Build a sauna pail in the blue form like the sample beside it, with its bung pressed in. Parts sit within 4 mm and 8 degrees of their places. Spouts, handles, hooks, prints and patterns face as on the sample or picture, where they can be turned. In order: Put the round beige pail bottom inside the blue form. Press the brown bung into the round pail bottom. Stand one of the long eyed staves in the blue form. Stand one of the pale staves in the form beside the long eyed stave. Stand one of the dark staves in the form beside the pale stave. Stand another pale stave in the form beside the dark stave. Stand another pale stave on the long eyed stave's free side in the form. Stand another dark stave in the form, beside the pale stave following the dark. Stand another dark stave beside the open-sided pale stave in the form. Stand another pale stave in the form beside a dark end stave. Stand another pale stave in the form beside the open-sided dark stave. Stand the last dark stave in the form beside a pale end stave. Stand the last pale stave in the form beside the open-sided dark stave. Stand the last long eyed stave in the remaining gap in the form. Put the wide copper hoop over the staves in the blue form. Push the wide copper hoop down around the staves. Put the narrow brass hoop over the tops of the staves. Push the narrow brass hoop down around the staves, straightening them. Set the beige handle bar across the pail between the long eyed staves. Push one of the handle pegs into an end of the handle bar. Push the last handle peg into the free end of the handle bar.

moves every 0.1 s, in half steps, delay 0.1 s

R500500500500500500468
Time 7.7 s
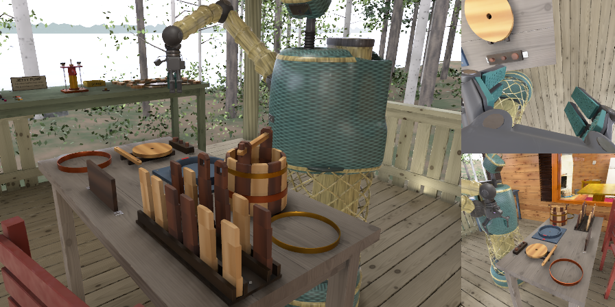C519 R440566660500600500478500598112e493479764

R498500496497500500500
R494502491494500498500
R489506487486498495500
R483510480479496495500
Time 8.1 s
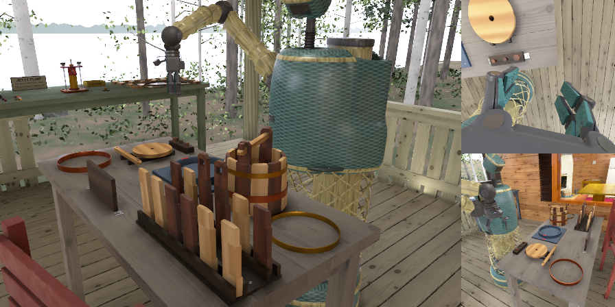C519 R439567659501600497478503597080e492480764

R476514475472496494500
R472516470469496492500
R472518467467496491500e471566533
R472518467464496491500
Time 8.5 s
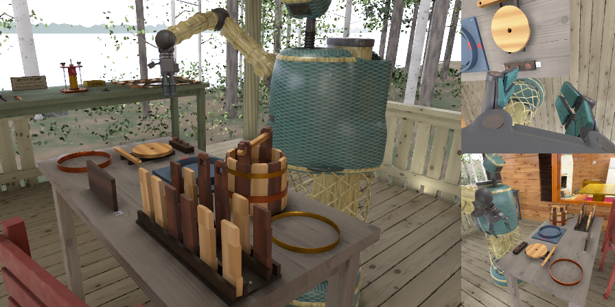C519 R433570652507596474475527593080e486493771

R471516469463494490500
R471516469463494490500
R470516466465496490500
R470516466465496490500
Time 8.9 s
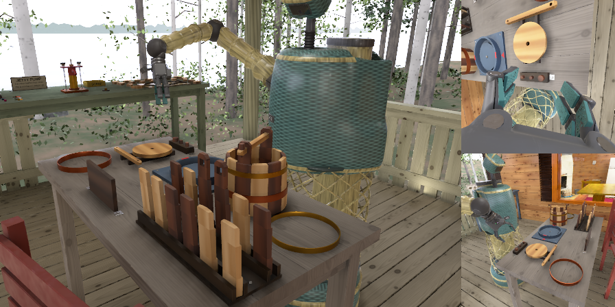C519 R426574645516585450475552582080e480506775

R470518466464496489500
R472518467464496489500
R472522467464496489500
R473526466464496489500e468582504
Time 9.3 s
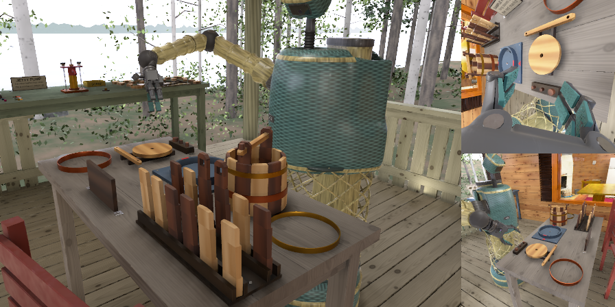C519 R420578638524569431478573565080e473520776

R475532467464496489500e467586501
R476538468464496489500e468586496
R479546468465496487500e467588491
R480560466465496487500
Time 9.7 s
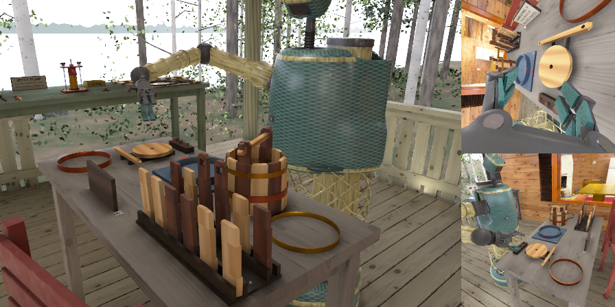C519 R415586632532547418483588544080e466538775

R486568468469496488500
R494572474477498491500
R501560481482498494500
R504544488
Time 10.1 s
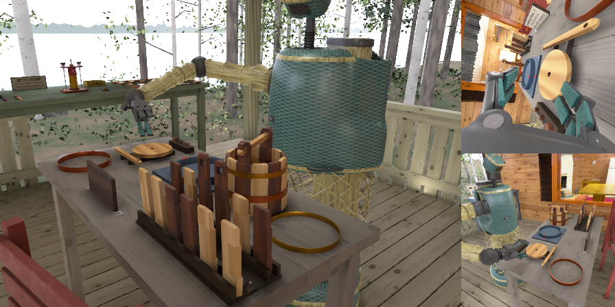C519 R413601626537529412489596527080e461554771

R502526494496500499500
R502510497498500499500
hold
hold
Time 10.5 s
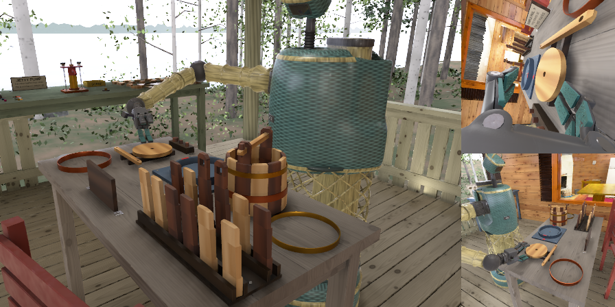C519 R413604626538527411490596525080e460557770

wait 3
R501498498
hold
hold
R501502498
R502514494
R505526489
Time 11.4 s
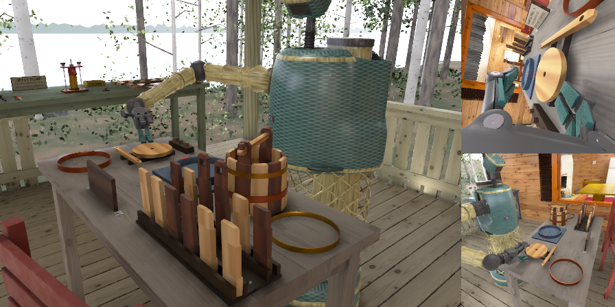C519 R414605625538527411490596525080e460557770

R506526485
R509520481
R511512478
R509506477e495512494
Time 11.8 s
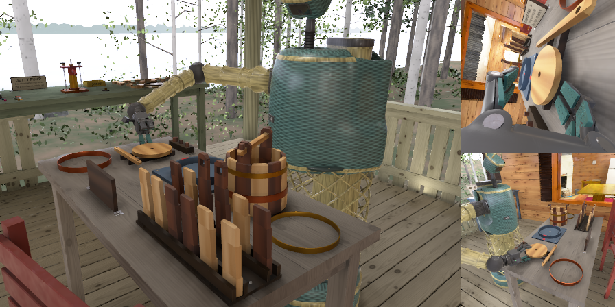C519 R415610621538527411490596525080e458559768

R508502479e496508495
R507500483
hold
hold
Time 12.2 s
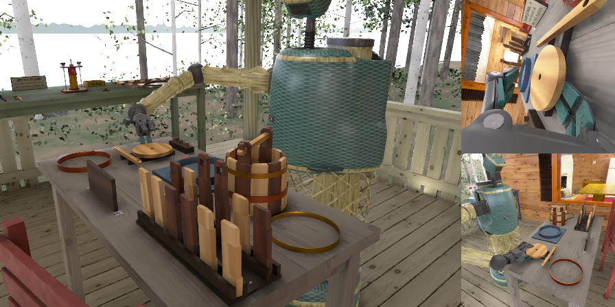C519 R417610618538527411490596525080e457560766

hold
R500500500500500500460
R501500498500500500460
R501498498500500500460
R501498498500500500460
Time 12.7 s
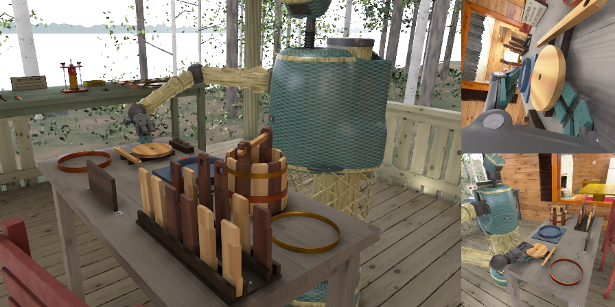C519 R417610618538527411490596525052e457560766

R501498498500500500460
hold
R500500500
hold
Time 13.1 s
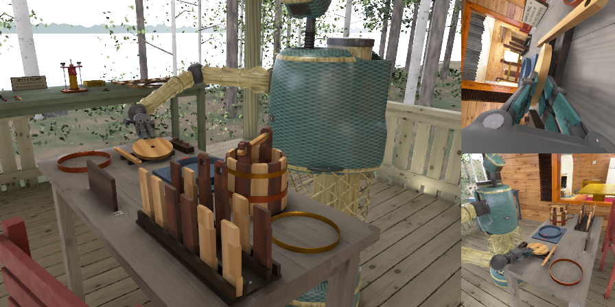C519 R417610618538527411490596525014e457560766

R500498500
R500484500
R501468498
R505448496
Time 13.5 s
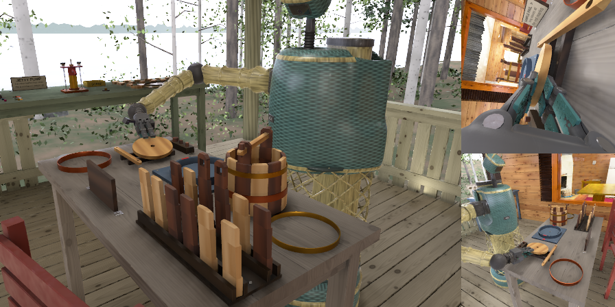C519 R417607618537527411490596525014e457558767

R513438489
R527444473
R543462455502500501500
R560478438
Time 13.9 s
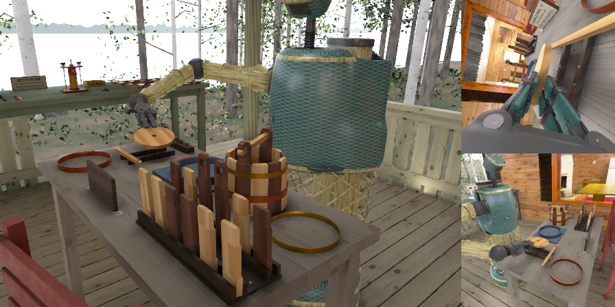C519 R421597614537528411489596526014e458553767

R572484429502500501500e482484470
R578490423504500501500e478482462
R578490420504500501500e476476458
R578488420503500502500e475470450
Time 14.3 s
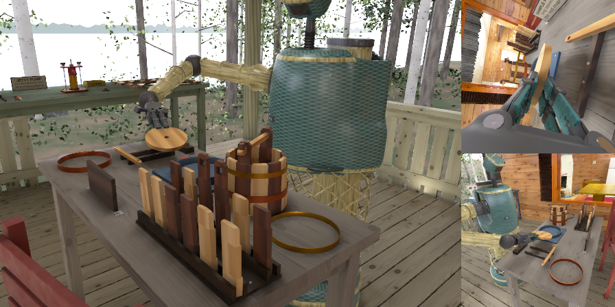C519 R436594598537531412488595529014e454548760

R579490422503498502500e474468444
R579490422504498501500e473466436
R576490422504500501500e473466431
R574490425503500502500e476464428
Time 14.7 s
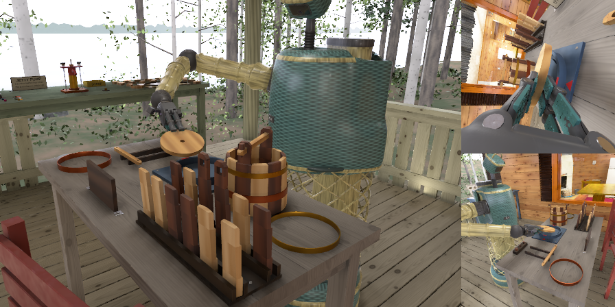C519 R454592579536535414487594532014e447538744

R569492432503500502500e479468430
R554502446
R538512461
R520524480500500500500
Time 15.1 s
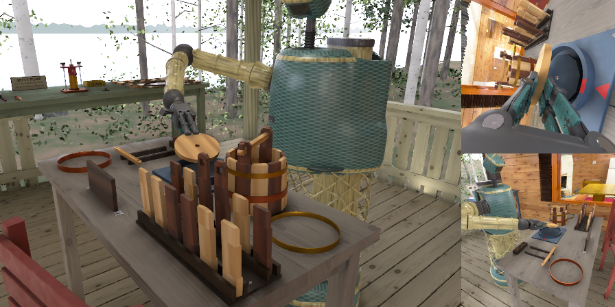C519 R466592567536537414485593534014e443534731

R509528491
R502518497
R500506500
hold
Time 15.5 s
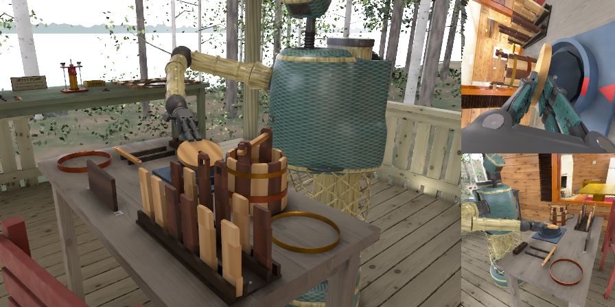C519 R467596566536538414485593535014e442536729

hold
R500508500
R500518500
R499524502498500499500
R500526503
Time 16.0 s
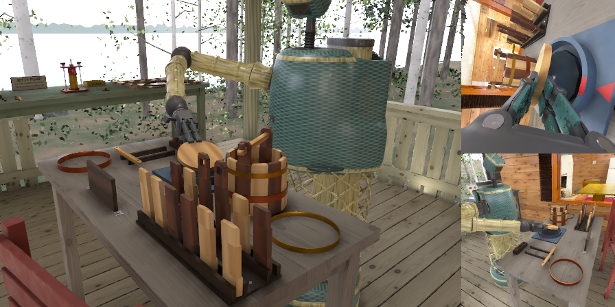C519 R467599566536538415485593535014e441538729

R500520503
R500514500
R500506500
R500502500
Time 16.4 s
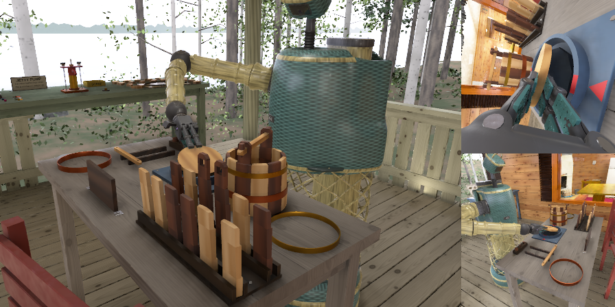C519 R467603567536537414485593534014e441541729

hold
hold
R501500498500500500540
R501500498500500500540
R500500500500500500540
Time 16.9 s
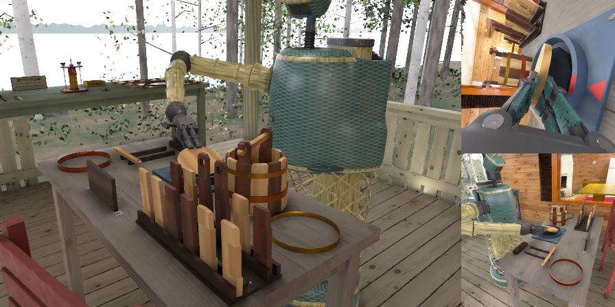C519 R467603567536538415485593535022e441541729

R500500500500500500523
hold
hold
R501498498508500503500
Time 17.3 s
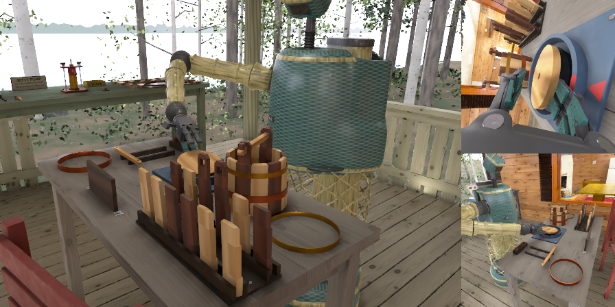C519 R467603567536538415485593535056e441541729

R502498497521500508500e508408461
R505498494531500512500
R504504491535500516500
R504508491537500514500
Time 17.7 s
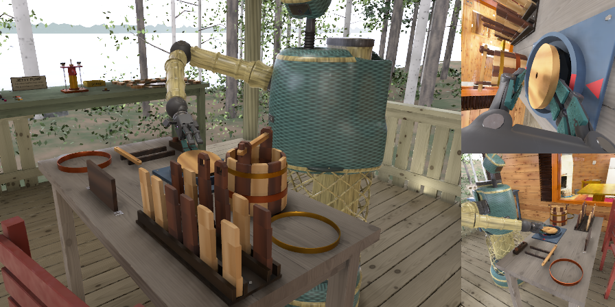C519 R468603566533552422480585548056e444516717

R505510489538500515500
R505510489538500515500
R505510489537500517500
R505512489537500517500e582388374
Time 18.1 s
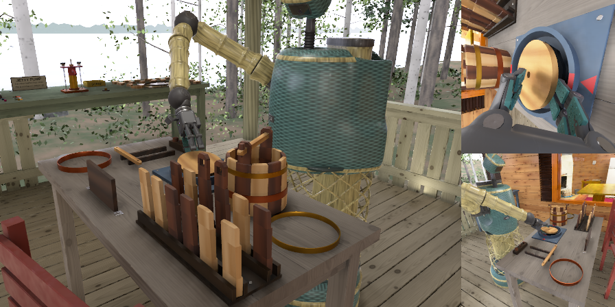C519 R468605564526574439471567569056e458487692

R504512491538500515500
R504512491538500515500
R504512491537500517500
R505510494532500514500
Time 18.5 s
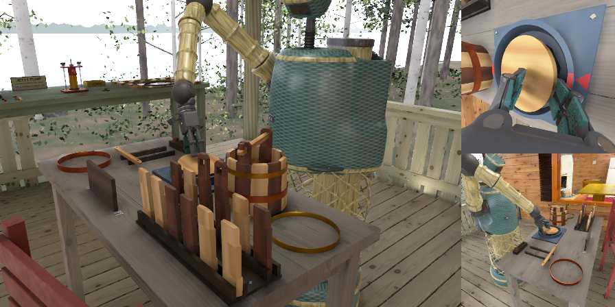C519 R469608562517591461465543584056e476469666

R503498500519500509500
R499484504
R499474509500500500500
R498476506
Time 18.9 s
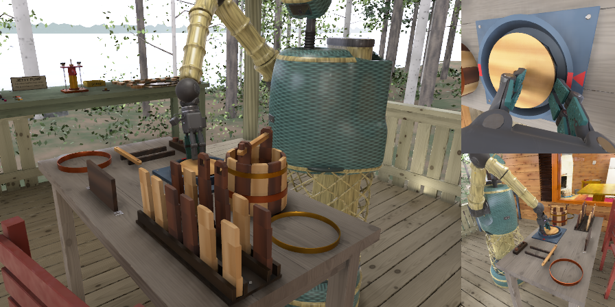C519 R469607562512595471463531588056e483465659

R498486503
hold
hold
hold
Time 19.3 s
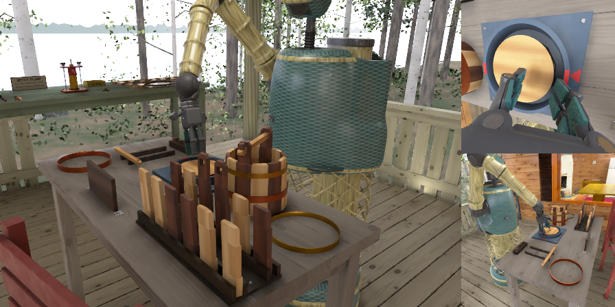C519 R469604563512595471463531588056e484464661

hold
R502484501500500500480
R500468503
R495456514502498501500
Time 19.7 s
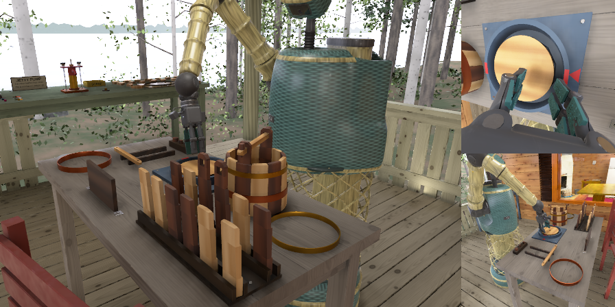C519 R469600563512595471463531588038e485462663

R489456529504496501500
R480468555506494502500
R472486576509492504500
R467496592511490505500
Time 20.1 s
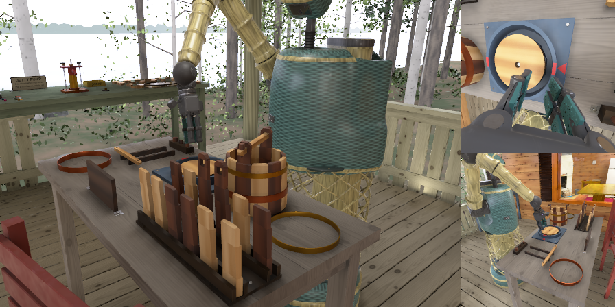C519 R465594574511596476459527587036e488458672

R463500599511490505500e503488557
R462502603512490507500e502490558
R461500605512488507500e508490553
R462500603512488507500e514488549
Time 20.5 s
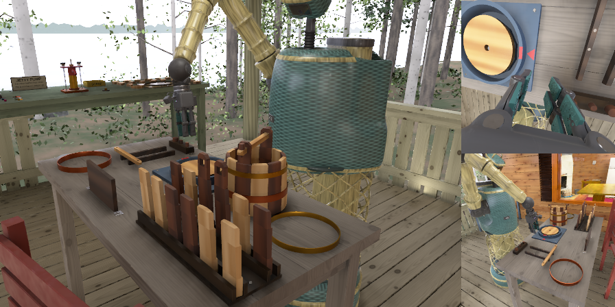C519 R458594593509598483452519586036e488456682

R461500605514490508500e513488547
R461502605514490508500e514488545
R461502605512488507500
R463502599511488508500
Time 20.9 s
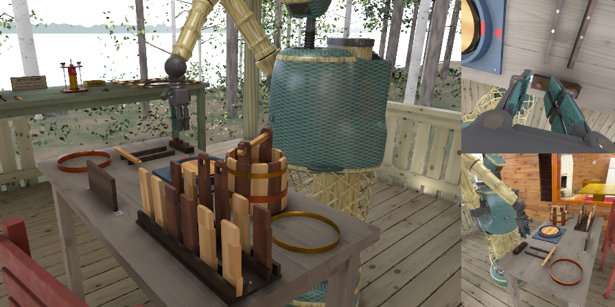C519 R448594619505600493444508582036e491454697

R466504591511490508500
R474518570510494507500
R480534547508496503500
R488542526
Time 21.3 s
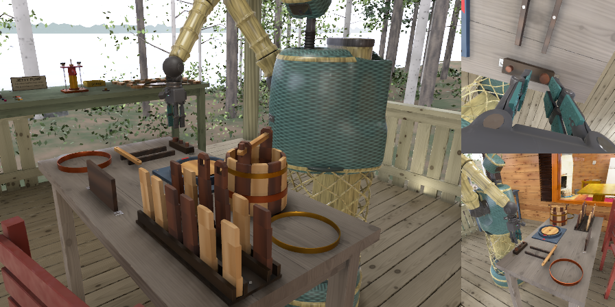C519 R443597633501600498440502580036e493453701

R496536509503498502500
R500520503
R501504498
hold
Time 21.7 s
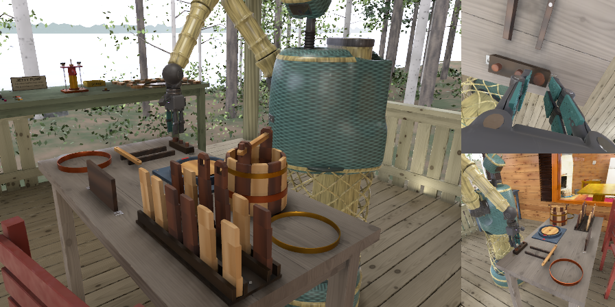C519 R442603636500600500439500579036e490454698

hold
R501510498
R501522498e485512497
R498532499e479516492
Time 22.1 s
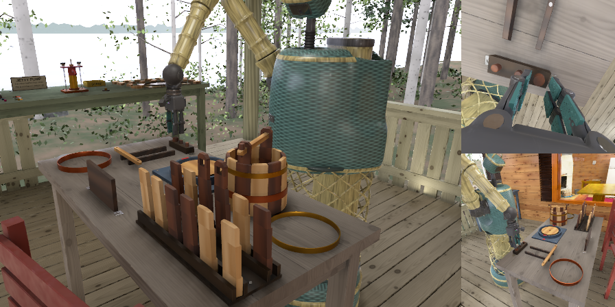C519 R442605636500600500439500579036e489455697

R497534500e479514485
R497528500e485510484
R500520500e488508489
R500510500e494504495
